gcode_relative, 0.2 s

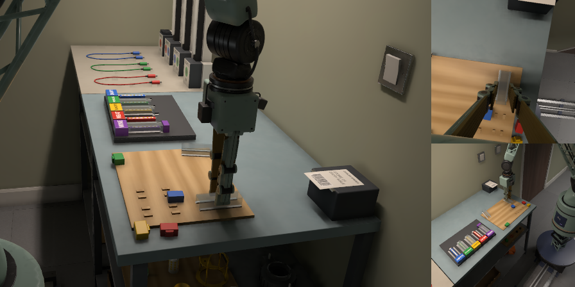R 444 -388 906, 0 0 -100, -95 -31 1, 30. Base. Camera -480 -344 1438, 91 -2 -41, 1 -100 9

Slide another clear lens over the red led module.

G91 G1 X1.2 Y0.6 Z4.9 A0.0 B0.0 C0.0 S25.5
